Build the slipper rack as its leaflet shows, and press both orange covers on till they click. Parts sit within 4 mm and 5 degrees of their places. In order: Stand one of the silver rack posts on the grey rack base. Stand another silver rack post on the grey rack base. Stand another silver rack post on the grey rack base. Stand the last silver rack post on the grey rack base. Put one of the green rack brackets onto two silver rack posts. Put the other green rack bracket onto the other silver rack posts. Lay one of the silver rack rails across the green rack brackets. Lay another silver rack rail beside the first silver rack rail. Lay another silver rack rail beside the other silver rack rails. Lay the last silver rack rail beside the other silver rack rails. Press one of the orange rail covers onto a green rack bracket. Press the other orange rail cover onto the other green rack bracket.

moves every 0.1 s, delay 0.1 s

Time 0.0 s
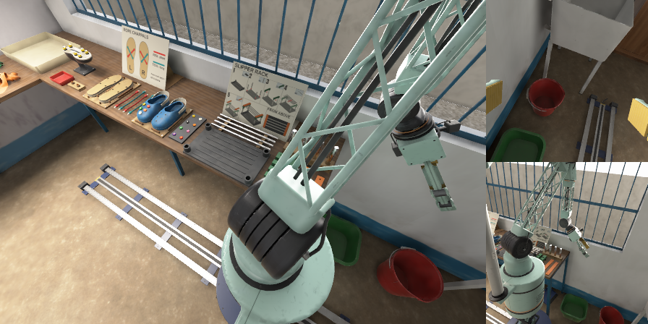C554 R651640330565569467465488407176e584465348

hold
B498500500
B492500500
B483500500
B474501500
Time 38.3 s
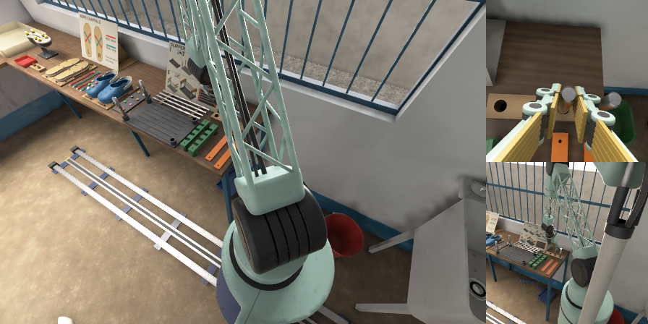C554 R488668461530586540580500440020e474482395

R497463500
R492468501500498499500
R480475504500496499500
R467478505500494499500
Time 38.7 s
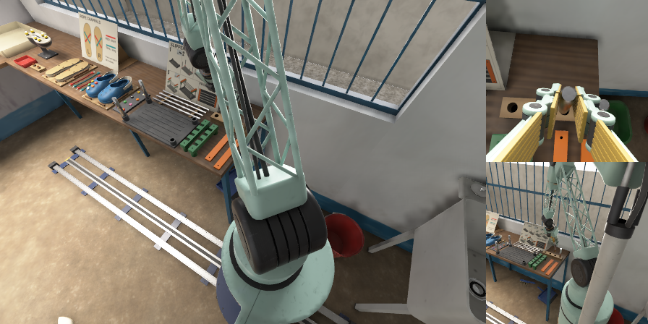C554 R484654462529587541582500443020e476472384

R457484506500491500500
R451489507500489500500
R449495508500488501500
R448499508500487501500
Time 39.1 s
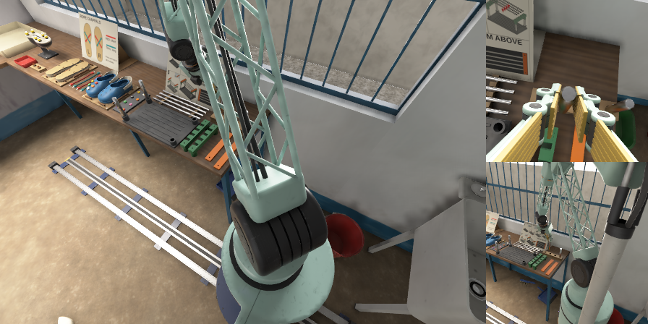C554 R467649464525586544588498453020e470470379

R449500508501487502500
R449501507501488502500
R449503507501489502500
R450506508500491502500
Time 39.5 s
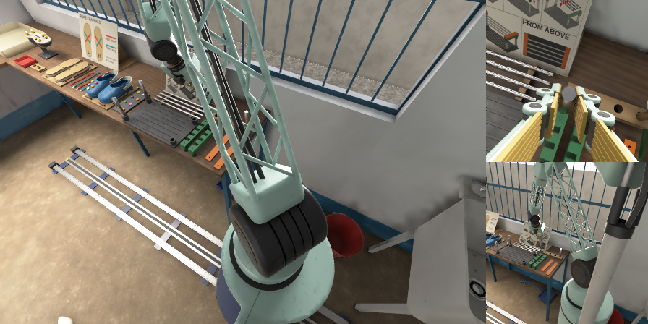C554 R446649467517586547595498469020e461473378

R460508507500493502500
R474509504
R488507502
R496505502
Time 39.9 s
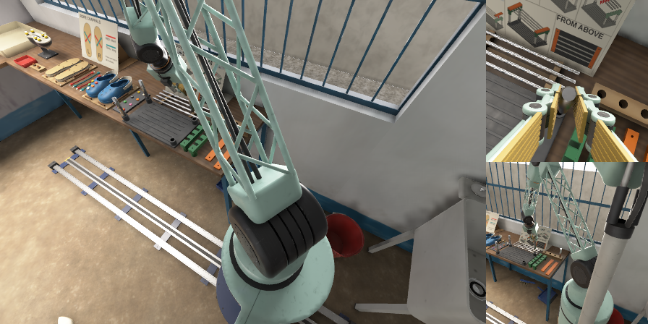C554 R431653470513587548597499476020e452478379

hold
hold
hold
R500514499
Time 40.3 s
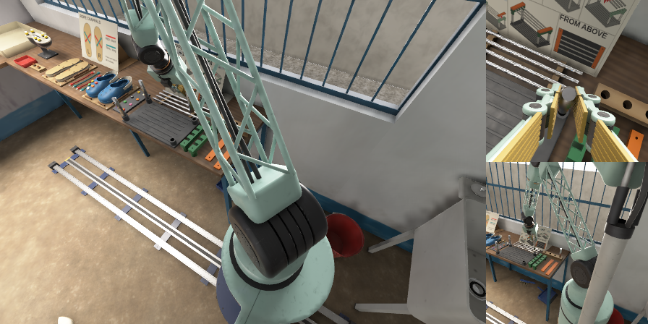C554 R430654470512587549597500477020e452478379

R500528499
R499532501501499500500
R500526499
R500520499
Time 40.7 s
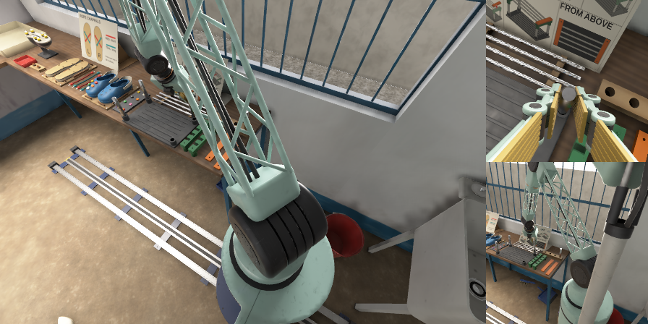C554 R430664470512586549597500477020e449484384

R500519500500500500500
R500516500
R500514499
R500512500
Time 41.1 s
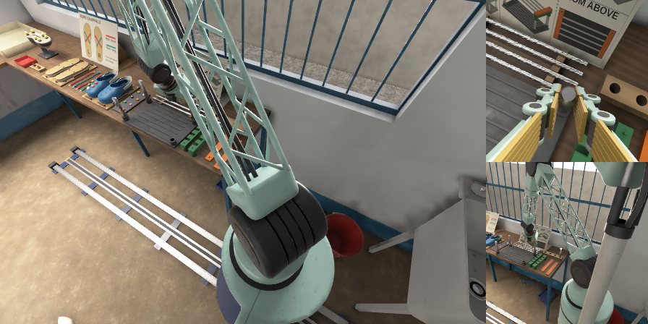C554 R430673470512586549597500477020e445491389

R500510500
R500507500
hold
hold
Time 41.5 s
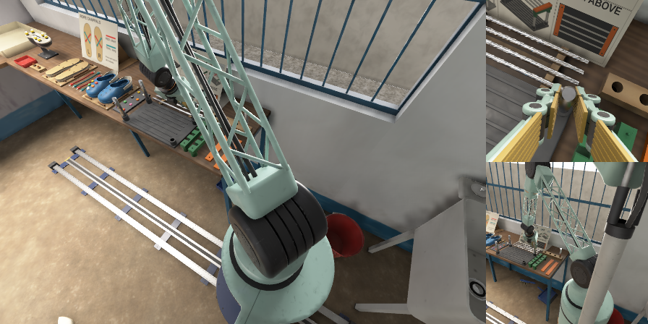C554 R430675470512586549597500477020e444493391

R500500500500500500500
hold
hold
hold
R500501500500500500519
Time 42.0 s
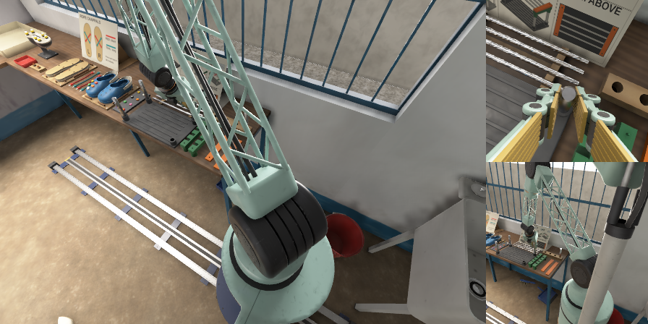C554 R430675470512586549597500477020e444492391

hold
hold
hold
hold
R500499500
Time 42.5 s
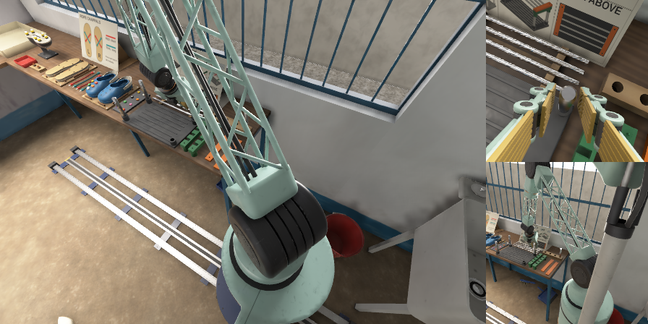C554 R430675470512586550597500477039e444493391

hold
R500495498499500500500
R499490496
R499484494
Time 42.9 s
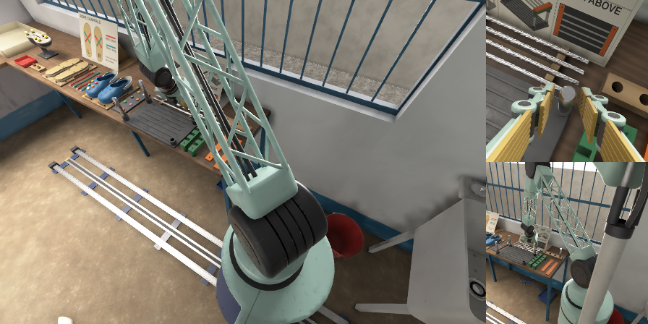C554 R430674469512586549597500477039e445492390

R499480493
R500472492500501500500
R501465489499502500500
R507461486499504500500
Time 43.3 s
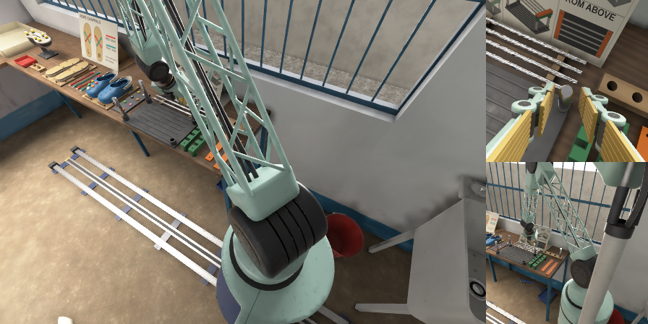C554 R430665466512586549597500477039e447485384

R516460484499506500500
R528468483499507500500
R538478484498508500500
R546491486498508500500
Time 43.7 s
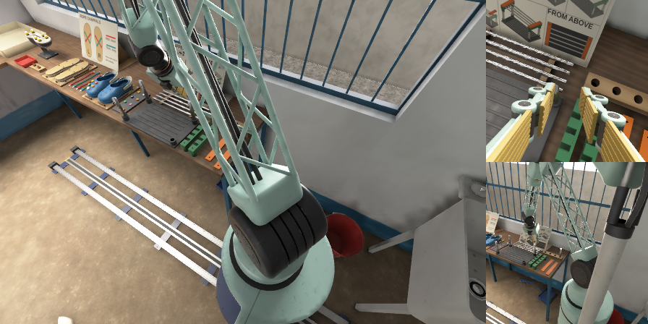C554 R438648459515587547595501469039e458470372

R550501489498509499500
R550508491498509499500
R549514493498510499500
R549516493498510499500
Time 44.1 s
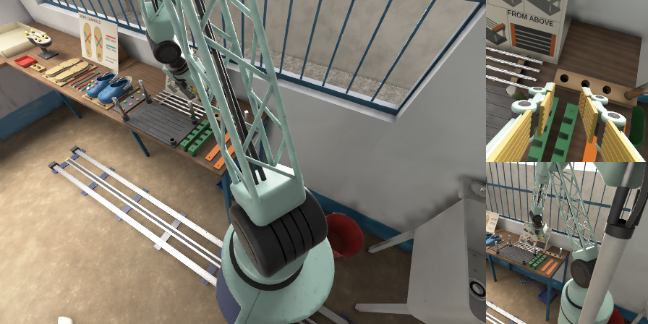C554 R459649454519588544591501458039e467468374

R549517494498509499500
R549516493499508499500
R548515493499508499500
R548516493499507499500
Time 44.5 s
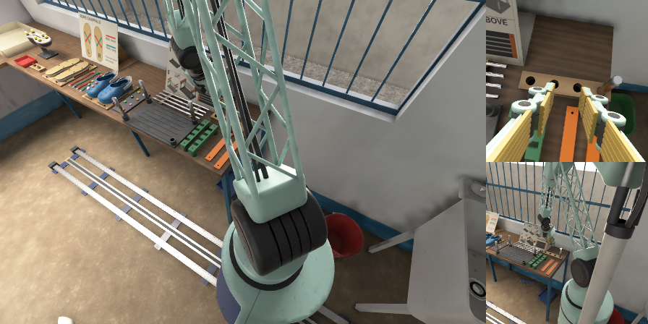C554 R479655451523589539585501447039e476470381

R548516494499506499500
R539514494499504499500
R526509496
R514504498
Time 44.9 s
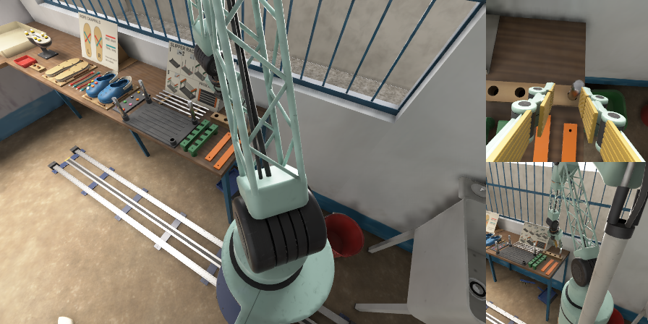C554 R495661449525590537581501442039e483472386

R505502499500501499500
hold
hold
R503512504500501499500
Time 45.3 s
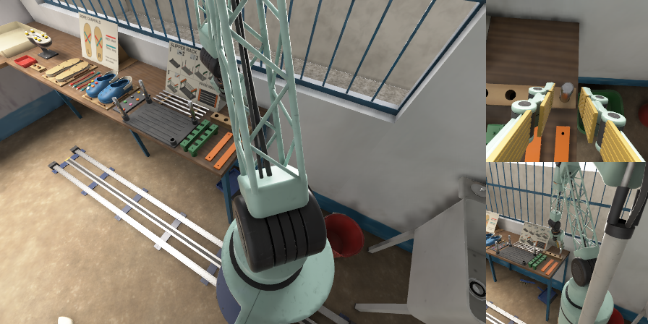C554 R499662448526589536581500441039e485473387

R505524508
R506531510501500499500
R506527508
R504520506
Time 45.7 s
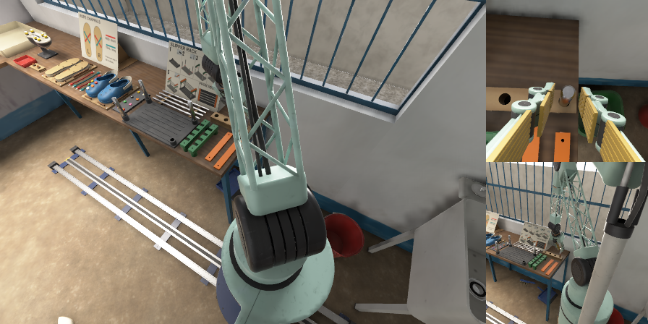C554 R501672451528589536580499440039e484482398

R503515505500500500500
R501507502
hold
hold
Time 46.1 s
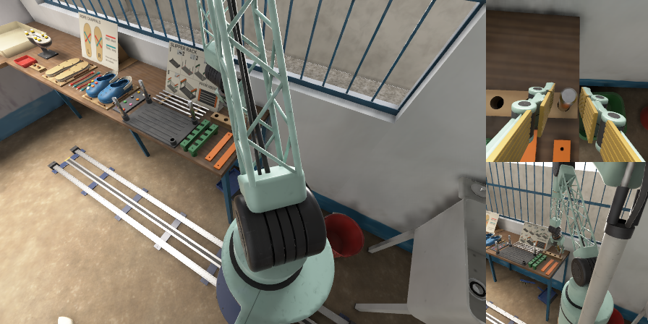C554 R502677453528589536580499440039e484486402

hold
hold
R500500500500500500460
hold
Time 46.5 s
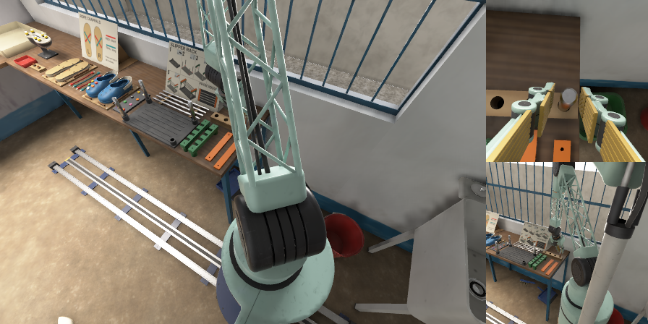C554 R502677453528589537580499440039e484486401

hold
hold
hold
hold
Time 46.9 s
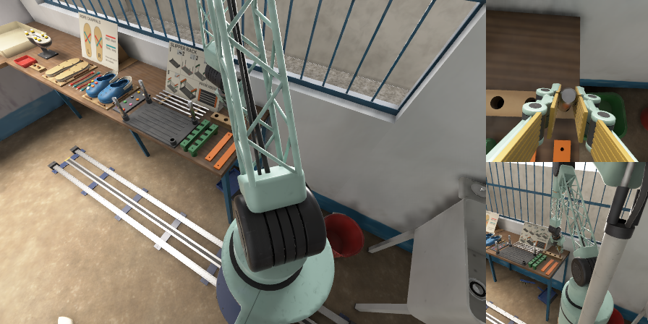C554 R502677453528589537580499440020e484486401

R500498500
R500487500
R500473500
R500463499
R500459500
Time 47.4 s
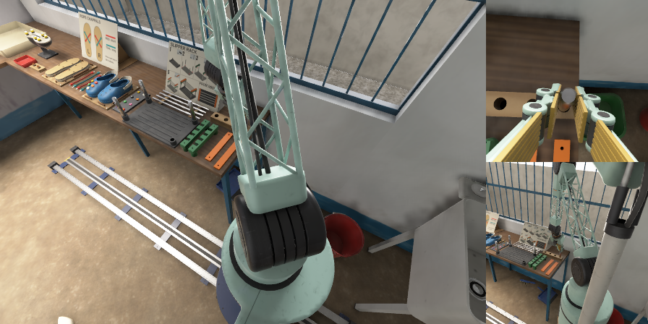C554 R502671453528589537580499440020e485481397

R496464499500499500500
R489470498500498500500
R475475495500496499500
R462477491500494499500
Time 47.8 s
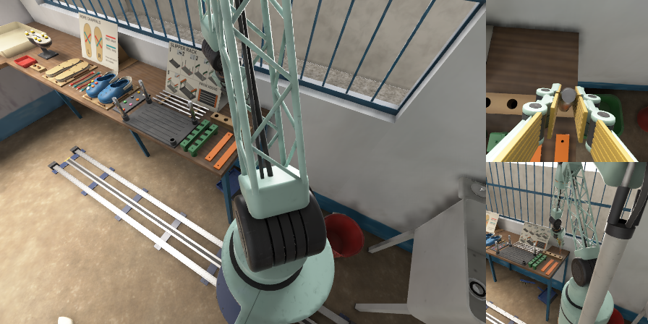C554 R500656452527589538581500442020e487469384

R453482489500492500500
R450488489500491500500
R448493488499490501500
R446495488499489501500
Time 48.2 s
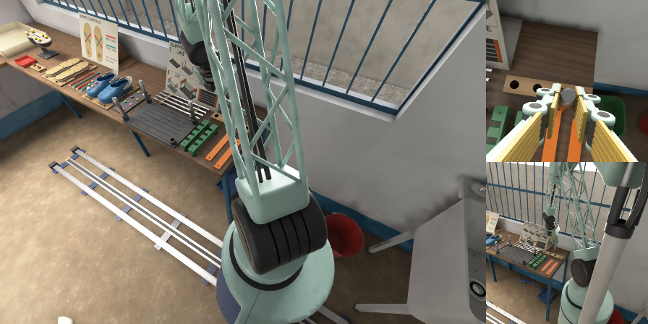C554 R482648448524588540587499451020e478464373

R447497488499489502500
R448498488499488502500
R448498488500488502500
R447498488500488502500
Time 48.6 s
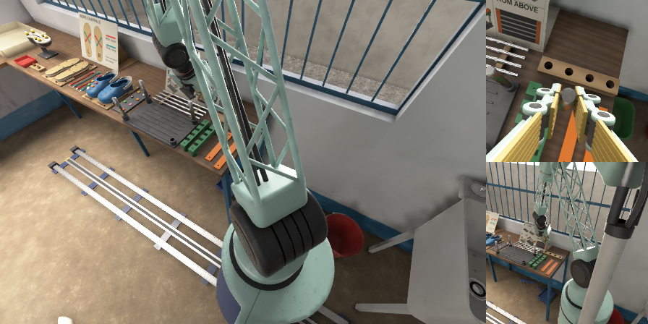C554 R459646443518589543594498465020e467463366

R447498488499488501500
R447498488499488501500
R447500489500489502500
R447502488500490502500
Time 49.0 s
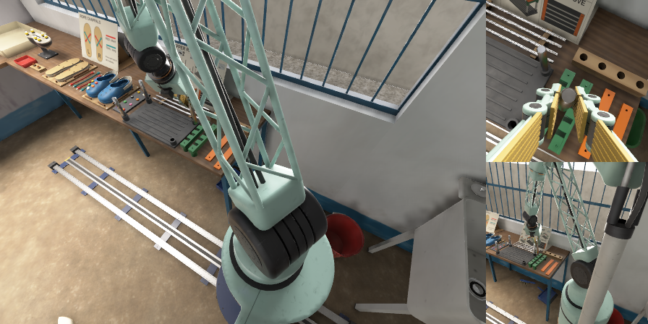C554 R437646438510589545598498481020e457463361

R447505488500491502500
R449508489499491502500
R460514492499493502500
R472517495
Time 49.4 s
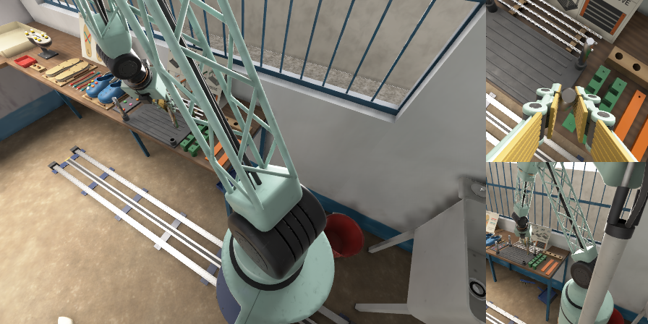C554 R413648433504589546600498495020e444468357

R486515498500498502500
R495509499
hold
R501501500
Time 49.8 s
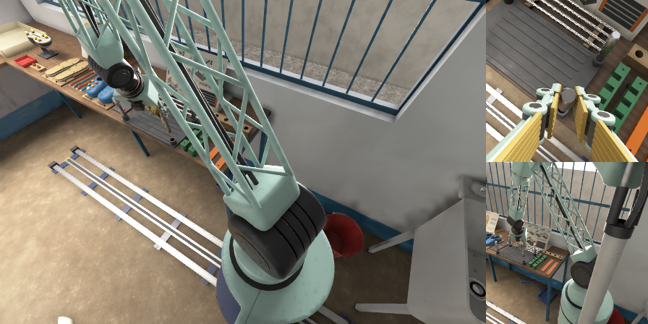C554 R407653432502589546600499497020e440471358

hold
hold
R500515500
R499529500
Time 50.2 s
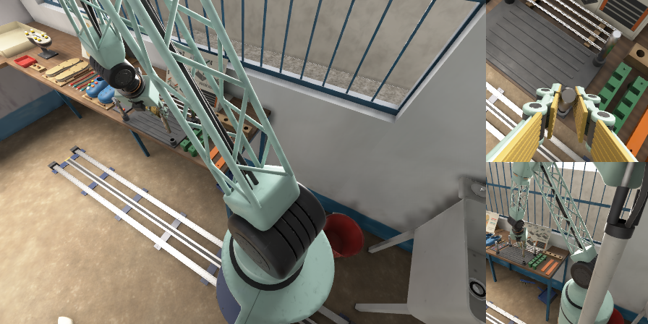C554 R407654432501589546600500497020e440471359

R498532501
R500525499
R501520499
R500519500
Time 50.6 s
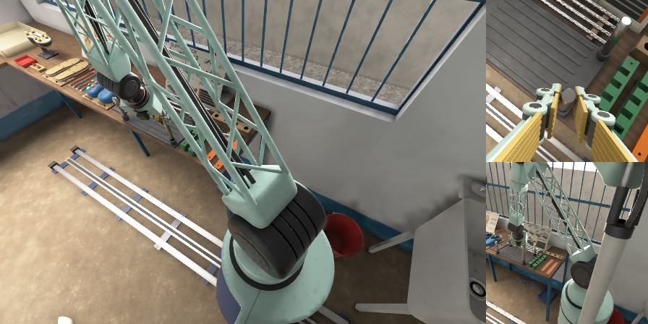C554 R407665432502589546600500497020e433479365

R500516500
R500514500
R500512500
R500510500
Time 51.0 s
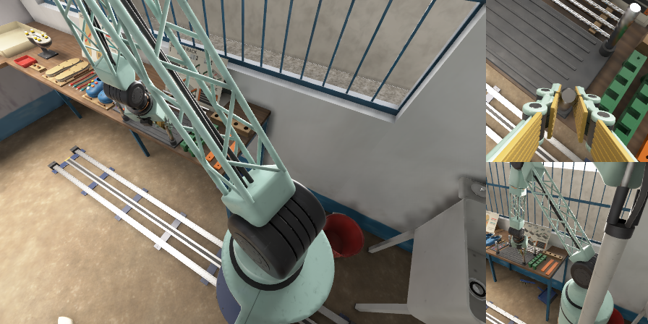C554 R407674431501589546600500497020e429485370

R500506500
hold
hold
R500500500500500500500
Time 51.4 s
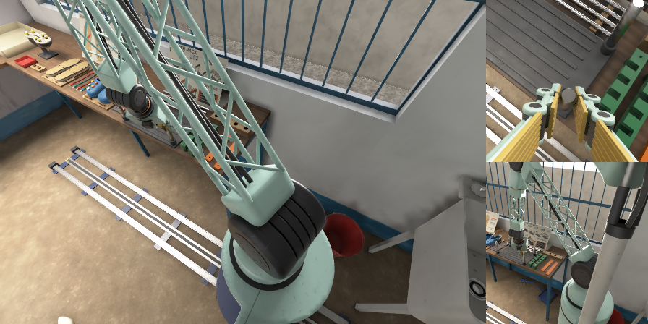C554 R407675432501588547600500497020e428486370

hold
hold
hold
hold
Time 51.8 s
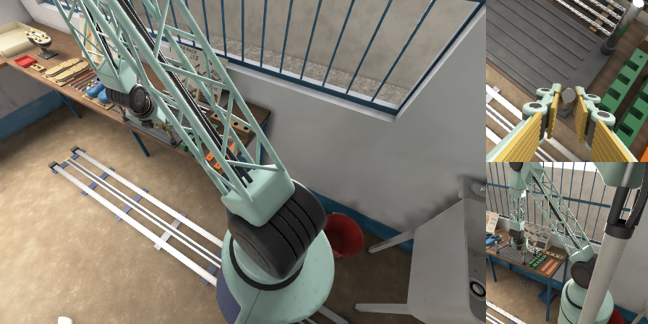C554 R407675432501588547600500497020e428486370

hold
hold
hold
R500500500500500500522
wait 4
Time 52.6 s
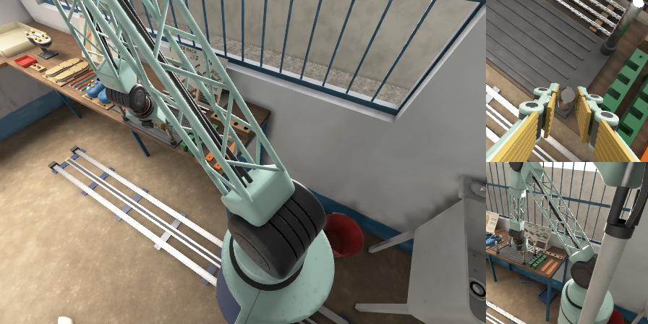C554 R407675431501588547600500497040e428486370

hold
hold
R500497499
R500492497499500500500
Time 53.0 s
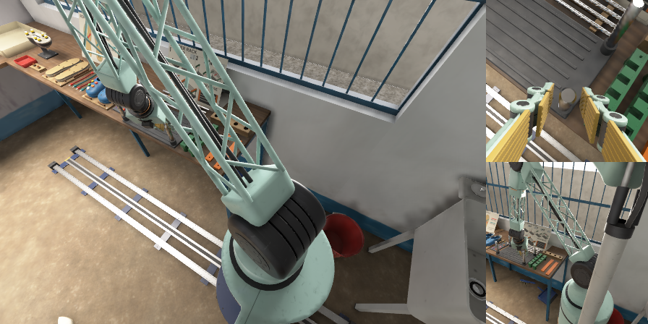C554 R407675431501588547600500497042e428486370

R500486495
R500481494
R501475493500501499500
R503470493500503499500
